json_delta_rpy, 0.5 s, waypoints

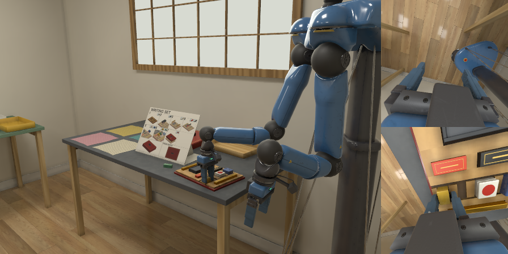R 506 -109 31, 0 0 -100, -66 -75 0, 34. L 305 377 124, 14 -8 -99, -47 -88 1, 94. Base. Camera 371 1326 654, 14 -96 -25, -99 -14 -2

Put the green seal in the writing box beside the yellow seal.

{"right": {"position": {"x": 0.3, "y": 0.1, "z": 7.8}, "rotation": {"roll": 0.1, "pitch": -0.3, "yaw": 0.0}, "grip": 0.35}, "left": {"position": {"x": 0.7, "y": -0.2, "z": -0.5}}, "base": {"forward": 0.0, "left": 0.1, "turn_left": 0.0}}
